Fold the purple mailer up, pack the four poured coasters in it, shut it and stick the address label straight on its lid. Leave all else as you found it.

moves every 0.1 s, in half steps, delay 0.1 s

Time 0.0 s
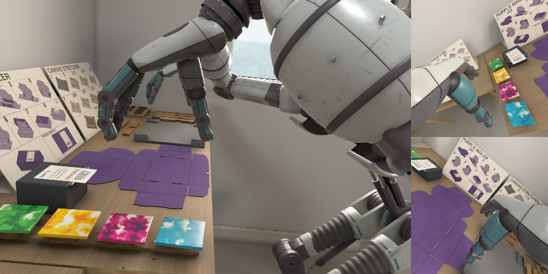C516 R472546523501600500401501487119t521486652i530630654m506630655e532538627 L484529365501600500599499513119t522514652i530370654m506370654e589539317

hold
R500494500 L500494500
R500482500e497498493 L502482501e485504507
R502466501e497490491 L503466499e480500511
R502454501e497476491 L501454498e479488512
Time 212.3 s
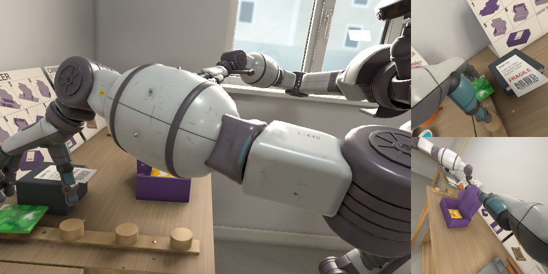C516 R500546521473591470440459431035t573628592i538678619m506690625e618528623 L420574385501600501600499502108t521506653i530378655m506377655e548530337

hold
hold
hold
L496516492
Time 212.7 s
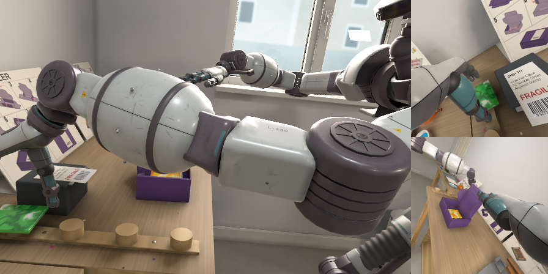C516 R500546521473591469440459431035t573628592i538678619m506690625e618528623 L415575385501600500600499509108t521506653i530378655m506377655e546530339

L489532488
L491540489
L496534495
L501520498
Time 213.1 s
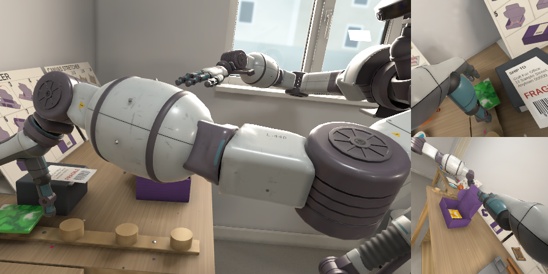C516 R500546521473591470440459431035t573628592i538678619m506690625e618528623 L414582383500600500600500508108t521506653i530378655m506377655e546534340

hold
hold
hold
Lt500498500i500501500m500501500
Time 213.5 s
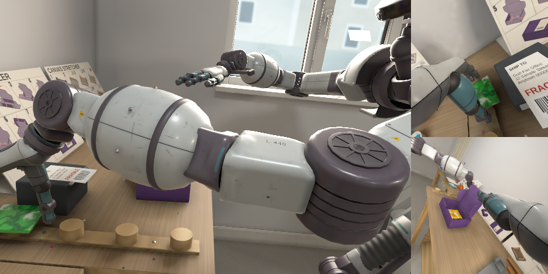C516 R500546521473591469440459431035t573628592i538678619m506690625e618528623 L414583383500600500600500508108t521506653i530378655m506377655e546534340

Lt500494500i500505500m500505500
Lt500492500i500508500m500508500
Lt500490500i500510500m500510500
Lt500490500i500510500m500511500
Lt500497500i500501500m500501500
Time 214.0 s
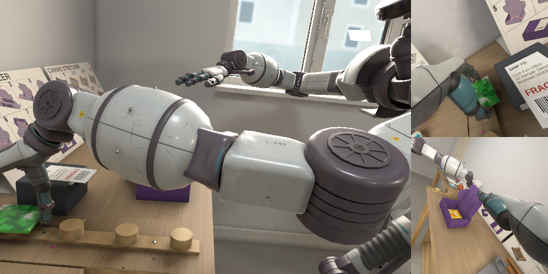C516 R500546521473591469440459431035t573628592i538678619m506690625e618528623 L414583383500600500600500508091t521498653i530387655m506386655e546534340

Lt500488500i500507500m500502499
Lt501476499i500514500m500506499
Lt502468498i500520499m500510499
Lt502470498
Lt502468497i499523499m500513499
hold
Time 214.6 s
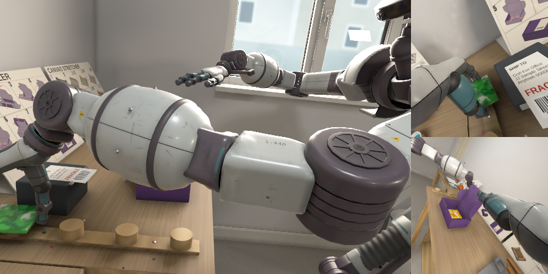C516 R500546521473591469440459431035t573628592i538678619m506690625e618528623 L414583382500600500600500508082t521492653i530390655m506389654e546534340

hold
L502468501e498480496
L509440501500502500500e502470487
L540430506502516501500e521476459
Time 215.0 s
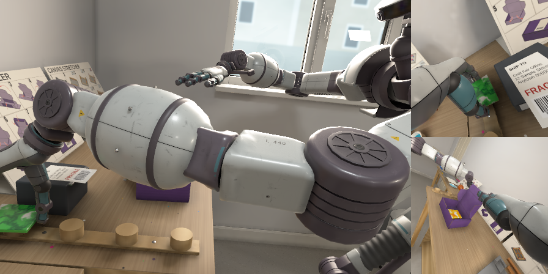C516 R500546521473591470440459431035t573628592i538678619m506690625e618528623 L414582383500600500600500508082t521493653i530391655m505390654e546533340

L578448510500530500500e545490431
L594460509500536500500e554496425
L597474511501536498500e558502430
L596484513501538498500e556500436
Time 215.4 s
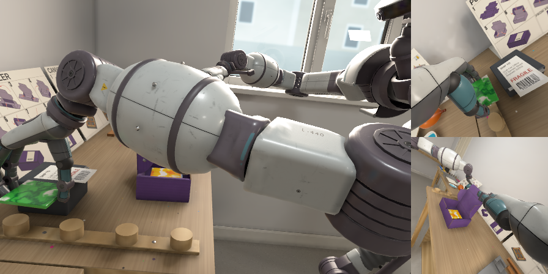C516 R500546521473591469440459431035t573628592i538678619m506690625e619528623 L427569385499600499600501490082t521493653i530391655m505390654e554529328

L595488514501538498500e555498441
L594490516502538497500e552500449
L592492517502538497500e548498455
L588494520502538497500
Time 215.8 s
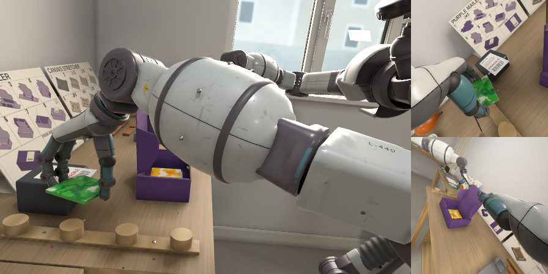C516 R500546521473591469440459431035t573628592i538678619m506690625e619528623 L448567388498600499593501464082t521493653i529391655m505390654e566529315

L587500521501538496500
L587502526499538497500
L588500531501538498500
L586500537502538497500e529498479
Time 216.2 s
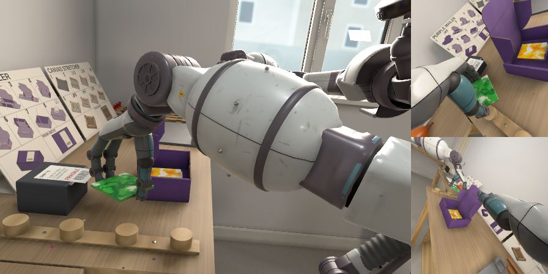C516 R500546521473591469440459431035t573628592i538678619m506690625e619528623 L469566393498600499577501436082t521493653i529391655m505390654e577530306

L581500541501538496500e520496485
L573500543499538497500
L564500549501538498500
L549500553502538497500
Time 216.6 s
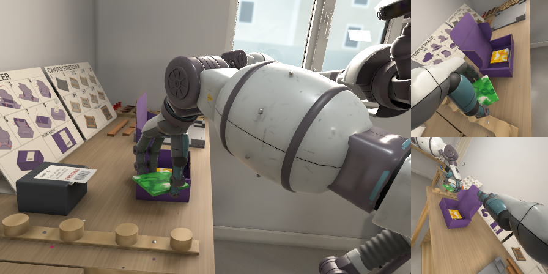C516 R501546521473591469440459431035t573628592i538678619m506690625e619528623 L484566401499600499560500420082t521493653i529391655m505390654e580529304

L535502555501538496500
L517502560499538497500
L502500564501538498500
L496500570501538498500e439510553
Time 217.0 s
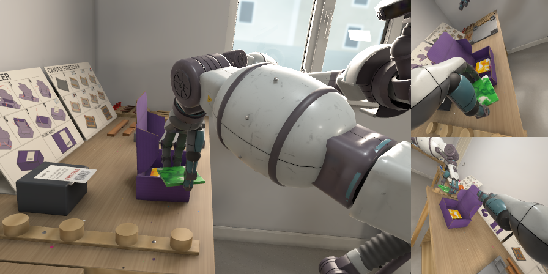C516 R500546521473591470440459431035t573628592i538678619m506690625e618528623 L492566414499600500531500405082t521493653i529391655m505390654e572533311

L495502577500536500500e438510559
L495502591498528499500e435510567
L492504599500520500500e433506573
L483508595500510500500
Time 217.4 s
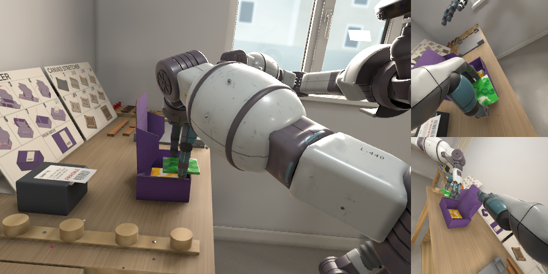C516 R500546521473591470440459431035t573628592i538678619m506690625e618528623 L491566429500600500510500400082t521493653i529391655m505390654e562535320

L470512586
L460514579
L460516569502500501500t501467497m501511499
L473512542
